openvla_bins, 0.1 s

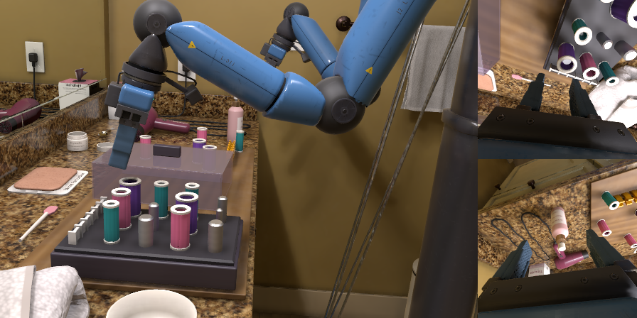R 71 -236 1479, -44 84 32, -16 28 -95, 94. L -196 -6 794, -32 92 24, 13 30 -95, 44. Base. Camera 399, 6 -95 -29

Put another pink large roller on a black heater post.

128 128 128 128 128 128 255 126 123 146 128 134 133 118 128 128 128
